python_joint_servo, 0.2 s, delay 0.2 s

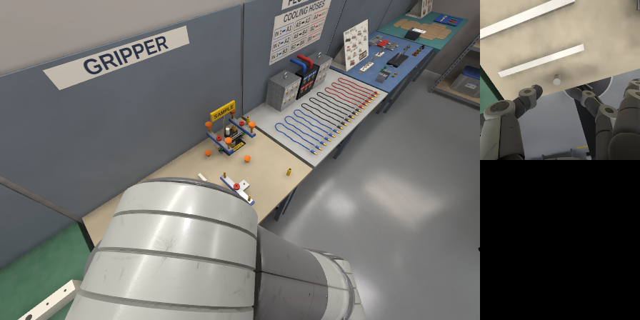R joints -100 28 -7 129 0 28 138, 35 402 952, 1 -1 -100, 54 -84 2, 52, tips 0 -46 176, 30 122 159, 0 30 178, -30 121 160. Torso joints 865. Base. Camera 11 169 1725, 59 10 -80, 17 -99 0
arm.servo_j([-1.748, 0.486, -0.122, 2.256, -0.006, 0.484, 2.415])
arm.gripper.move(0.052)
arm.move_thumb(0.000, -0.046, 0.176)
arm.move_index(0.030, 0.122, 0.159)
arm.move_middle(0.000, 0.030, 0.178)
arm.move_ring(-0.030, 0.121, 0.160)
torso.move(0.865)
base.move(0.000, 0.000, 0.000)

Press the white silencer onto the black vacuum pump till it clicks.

arm.servo_j([-1.727, 0.567, -0.088, 2.250, 0.054, 0.377, 2.412])
arm.gripper.move(0.027)
arm.move_thumb(0.000, -0.031, 0.175)
arm.move_index(0.030, 0.124, 0.158)
arm.move_middle(0.000, 0.015, 0.174)
arm.move_ring(-0.030, 0.123, 0.158)
